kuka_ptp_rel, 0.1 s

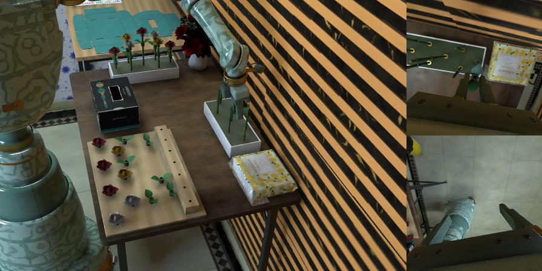R joints 63 67 -62 126 120 -118 95, 368 -298 283, 0 0 -100, 0 -100 0, 110. L joints 77 78 -100 76 104 -71 93, 398 613 161, 4 14 -99, 95 -30 0, 22. Torso joints 400. Base. Camera 1339 -183 1040, -64 45 -62, 55 83 4

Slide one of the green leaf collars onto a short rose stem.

L: PTP_REL {A1 0.10, A2 -0.78, A3 -0.33, A4 -2.00, A5 0.54, A6 0.19, A7 -0.50}
L: GRIP(0.0)
